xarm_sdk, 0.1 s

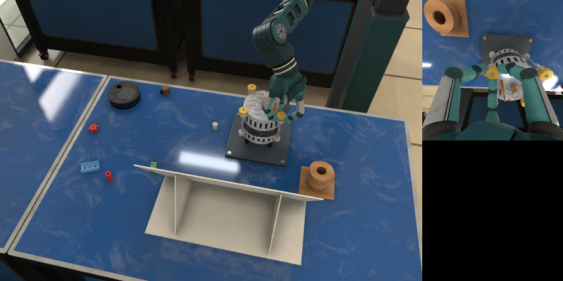R 227 502 176, 0 0 -100, 83 -55 1, 22, tips 0 -20 151, 17 10 151, -16 9 151. Base. Camera 341 1256 981, 7 -62 -78, -100 -10 -1
arm.set_servo_cartesian([227.3, 501.7, 176.0, 179.7, 0.0, 56.4])
arm.set_gripper_position(125)
arm.move_thumb(0.0, -20.1, 151.1)
arm.move_index(16.6, 9.6, 151.5)
arm.move_middle(-15.9, 9.2, 150.7)
base.move(0.0, 0.0, 0.0)

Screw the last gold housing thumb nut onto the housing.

arm.set_servo_cartesian([226.4, 502.5, 176.9, 180.1, -0.1, 60.9])
arm.set_gripper_position(35)
arm.move_thumb(0.0, -14.3, 148.7)
arm.move_index(7.4, 4.1, 146.7)
arm.move_middle(-7.9, 4.7, 147.2)
